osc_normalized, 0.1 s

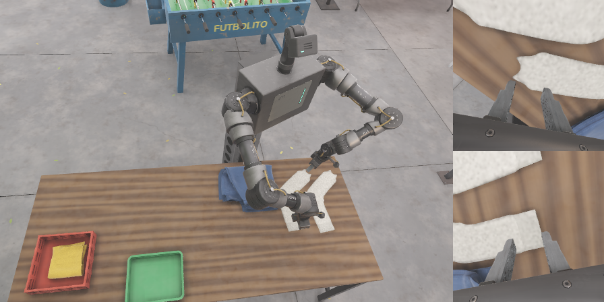R 526 -124 884, 1 20 -98, 91 -42 -8, 39. L 318 149 883, -13 -11 -99, 20 -98 8, 39. Base. Camera 717 -806 2239, -44 36 -82, 55 83 8

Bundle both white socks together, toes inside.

[0.009, 0.001, -0.082, -0.003, 0.017, -0.001, 0.29, -0.001, 0.004, -0.081, -0.007, -0.004, -0.001, 0.29, 0.000, 0.000, 0.000]
